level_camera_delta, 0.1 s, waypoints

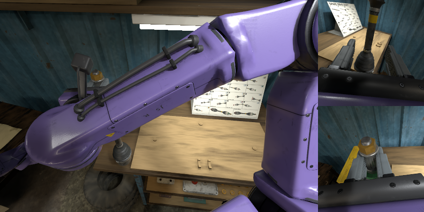R -157 228 308, -16 26 95, 99 4 15, 23. L -276 474 279, 97 -1 25, 25 2 -97, 62. Base. Head -23 45. Camera 716, 0 71 71, 100 0 0

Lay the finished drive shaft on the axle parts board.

R576509533490511519477 L500500500499500500500 B500500500 E505500
